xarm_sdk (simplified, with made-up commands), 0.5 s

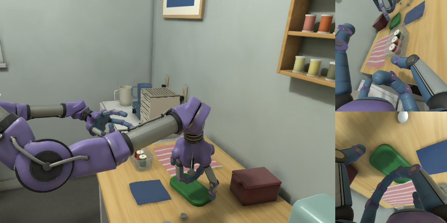R 676 -482 71, 23 8 -97, 14 98 11, 180, tips 0 -90 179, 7 0 167, 0 109 179, -7 0 167. L 673 -57 79, 25 -93 -27, -97 -25 -2, 90, tips 0 12 179, 115 0 177, 0 -98 179, 26 0 113. Camera 71 -906 576, 69 64 -34, 69 -72 6
right.set_servo_cartesian([676.1, -481.6, 71.1, 173.5, 12.3, 170.5])
right.set_gripper_position(783)
right.move_thumb(0.0, -90.1, 179.3)
right.move_index(7.1, 0.0, 167.2)
right.move_middle(0.0, 109.4, 179.0)
right.move_ring(-7.1, 0.0, 167.2)
left.set_servo_cartesian([673.4, -56.9, 78.7, -174.8, -74.3, -80.3])
left.set_gripper_position(393)
left.move_thumb(0.0, 12.4, 178.9)
left.move_index(114.5, 0.0, 176.6)
left.move_middle(0.0, -97.6, 178.8)
left.move_ring(25.6, -0.1, 113.1)

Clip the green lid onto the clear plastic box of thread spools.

right.set_servo_cartesian([690.7, -473.4, 61.8, 176.3, 0.2, 173.7])
right.set_gripper_position(785)
right.move_thumb(0.0, -89.9, 179.3)
right.move_index(-4.2, 0.0, 159.1)
right.move_middle(0.0, 109.3, 179.0)
right.move_ring(4.2, 0.0, 159.1)
left.set_servo_cartesian([658.4, -102.9, 56.2, -186.6, -72.0, -79.3])
left.set_gripper_position(394)
left.move_thumb(0.0, 12.9, 178.6)
left.move_index(114.9, 0.0, 176.8)
left.move_middle(0.0, -98.4, 178.8)
left.move_ring(25.6, -0.1, 112.9)
